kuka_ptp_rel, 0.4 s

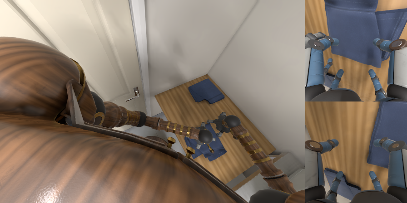R joints 86 53 -121 115 22 -79 -50, 541 -392 91, 29 -22 -93, -8 97 -25, 146, tips 0 -83 179, 82 0 179, 0 83 179, -83 0 179. L joints 1 18 -79 100 3 -88 87, 381 -264 92, 29 -21 -93, -95 -15 -26, 140, tips 0 80 179, 80 0 179, 0 -80 179, -80 0 179. Torso joints 567. Base. Camera 90 25 971, 39 21 -90, 46 -89 0

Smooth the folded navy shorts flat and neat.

R: PTP_REL {A1 0.77, A2 -0.60, A3 -1.16, A4 0.20, A5 -1.07, A6 -0.24, A7 1.19}
R: GRIP(134.9)
R: SET_thumb({thumb_x 0.0, thumb_y 6.0, thumb_z 0.0})
R: SET_index({index_x -8.3, index_y 0.0, index_z 0.1})
R: SET_middle({middle_x 0.0, middle_y -8.2, middle_z 0.2})
R: SET_ring({ring_x 7.7, ring_y 0.0, ring_z 0.1})
L: PTP_REL {A1 1.31, A2 -0.54, A3 -0.66, A4 -0.32, A5 -0.01, A6 0.89, A7 -1.54}
L: GRIP(121.4)
L: SET_thumb({thumb_x 0.0, thumb_y -5.1, thumb_z 0.0})
L: SET_index({index_x -5.9, index_y 0.0, index_z 0.0})
L: SET_middle({middle_x 0.0, middle_y 7.1, middle_z 0.0})
L: SET_ring({ring_x 5.9, ring_y -0.1, ring_z 0.0})
